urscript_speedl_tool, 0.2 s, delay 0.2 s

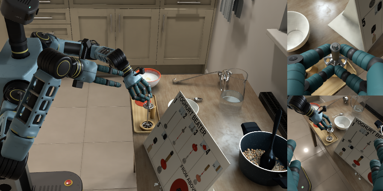R -116 563 906, 46 57 68, 86 -11 -49, 112, tips 19 -66 131, 19 66 131, -19 66 131, -19 -66 131. L 40 864 1204, 61 70 -36, -52 1 -85, 7, tips 19 12 130, 19 -11 130, -19 -6 128, -19 5 128. Base. Camera 1778, 2 58 82, 100 -3 0

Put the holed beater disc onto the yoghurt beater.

speedl(in_tool([0.000, 0.000, 0.000, 0.00, 0.00, 0.00]), a=5) # right
rq_move(0) # right
set_thumb([0.000, 0.000, 0.000]) # right
set_index([0.000, 0.000, 0.000]) # right
set_middle([0.000, 0.000, 0.000]) # right
set_ring([0.000, 0.000, 0.000]) # right
speedl(in_tool([-0.106, -0.001, 0.104, 0.00, 0.00, 0.00]), a=5) # left
rq_move(255) # left
set_thumb([0.000, 0.000, 0.000]) # left
set_index([0.000, 0.000, 0.000]) # left
set_middle([0.000, 0.000, 0.000]) # left
set_ring([0.000, 0.000, 0.000]) # left
set_base([0.000, 0.000, 0.00])
